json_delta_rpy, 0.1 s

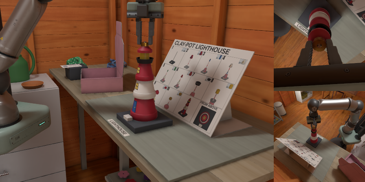R 577 132 299, 0 0 -100, 100 5 0, 27. Base. Camera 838 -707 392, -31 91 -29, 95 33 1

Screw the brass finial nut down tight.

{"arm": {"rotation": {"roll": 0.0, "pitch": 0.0, "yaw": -11.4}, "grip": 0.00}}
